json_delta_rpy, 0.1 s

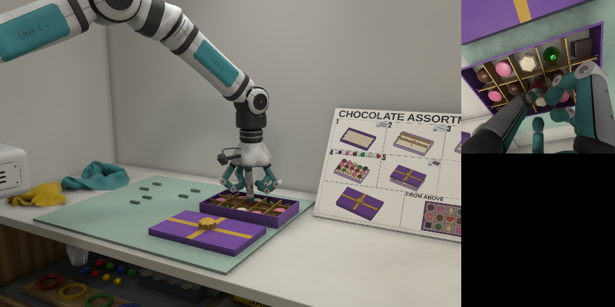R 694 -178 47, 0 0 -100, 87 49 0, 20, tips 0 0 147, 26 -8 108, 16 22 108, -16 22 108, -26 -8 109. Base. Camera -159 -847 401, 74 64 -21, 65 -76 -1

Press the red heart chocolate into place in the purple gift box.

{"arm": {"position": {"x": 0.0, "y": -0.3, "z": -1.5}}}
